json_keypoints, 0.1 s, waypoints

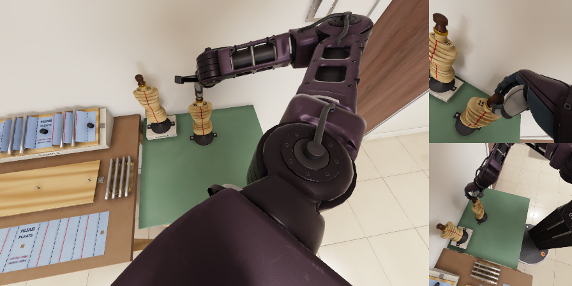R 429 -357 293, 10 10 -99, 72 -69 0, 20, tips 13 22 104, 20 55 105, 6 55 105, -8 35 48, -18 34 43. Base. Head -49 61. Camera 93 -52 737, 32 -37 -87, -76 -65 0
{"arm": {"points": [417.0, -369.8, 411.3, 414.6, -343.3, 292.6, 443.8, -371.2, 292.6], "thumb": [12.9, 22.0, 104.0], "index": [20.3, 54.6, 104.7], "middle": [5.6, 55.4, 105.0], "ring": [-8.4, 34.7, 48.0], "little": [-18.0, 34.4, 43.0]}, "base": [0.0, 0.0, 0.000], "head": [-0.858, 1.058]}

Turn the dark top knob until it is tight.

{"arm": {"points": [413.0, -370.1, 411.3, 422.2, -347.8, 293.1, 437.4, -368.9, 293.1], "thumb": [14.5, 35.5, 100.8], "index": [19.2, 48.9, 103.0], "middle": [5.3, 49.3, 103.0], "ring": [-8.8, 33.9, 48.5], "little": [-17.5, 33.7, 43.3]}, "base": [0.1, 0.2, 0.001], "head": [-0.840, 1.057]}
